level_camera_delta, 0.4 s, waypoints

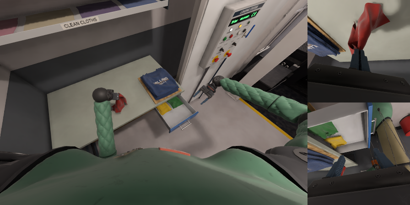R 386 752 492, -60 71 -37, 53 0 -85, 80. L -293 645 450, 2 84 54, -100 -1 5, 3. Base. Head 0 58. Camera 1665, 0 85 52, 100 0 0

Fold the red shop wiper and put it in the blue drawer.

R500500500 L576478504501521500501 B500500500 E500499
